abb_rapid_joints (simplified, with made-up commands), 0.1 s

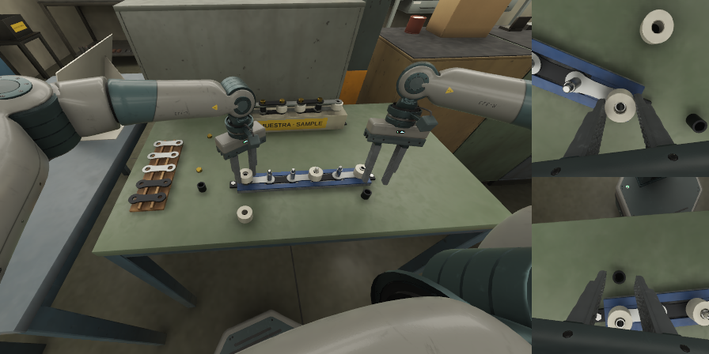R joints 112 85 -111 122 -75 95 -113, 375 -463 87, -21 12 -97, 50 87 0, 44. L joints 96 0 -100 87 -84 80 -79, 555 -125 49, 0 0 -100, -26 97 0, 43. Torso joints 672. Camera 128 -31 535, 61 -23 -75, -36 -93 0
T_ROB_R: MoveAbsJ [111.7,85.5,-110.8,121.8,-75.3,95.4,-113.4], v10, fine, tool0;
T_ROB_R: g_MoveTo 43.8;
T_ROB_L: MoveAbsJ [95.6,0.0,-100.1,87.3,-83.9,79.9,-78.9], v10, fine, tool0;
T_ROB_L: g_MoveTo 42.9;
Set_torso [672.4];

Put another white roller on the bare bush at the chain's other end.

T_ROB_L: MoveAbsJ [95.1,0.0,-100.5,87.4,-84.5,79.5,-78.7], v40, fine, tool0;
T_ROB_L: g_MoveTo 32.6;
